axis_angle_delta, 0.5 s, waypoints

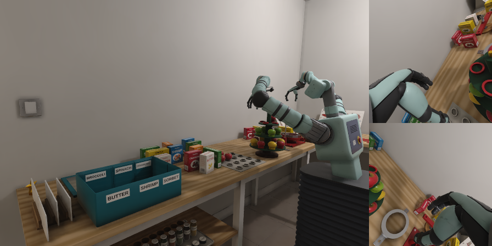R 455 -300 413, 0 0 -100, 100 0 0, 51, tips 12 7 104, 18 71 105, 4 71 105. L 548 84 365, 1 0 -100, -95 32 -1, 63, tips 12 -1 105, 18 -77 106, 3 -77 106. Base. Camera -306 1463 479, 75 -64 -15, -65 -76 1

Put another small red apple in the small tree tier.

right position: 0.0 0.0 0.0; rotation: -0.95 0.22 -0.20 0.1; gripper: 5.2; thumb: 0.0 -0.1 0.0; index: 0.0 0.0 0.0; middle: -0.1 0.0 0.0
left position: 2.9 12.7 -6.4; rotation: 0.03 0.03 -1.00 14.7; gripper: 6.3; thumb: 0.0 0.0 0.0; index: 0.0 0.0 0.0; middle: 0.0 0.0 0.0
base: 0.0 0.0 0.0
